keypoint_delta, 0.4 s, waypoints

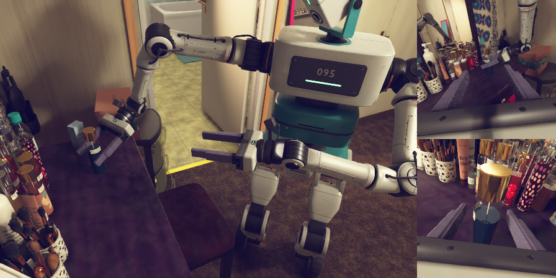R -404 653 790, -53 39 -75, -82 0 58, 87. L -12 506 677, -94 12 33, 33 0 94, 77. Camera 739, 1 59 81, 100 -2 0

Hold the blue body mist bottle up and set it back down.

R519480531503500499501500497 L499499501501501499501501499
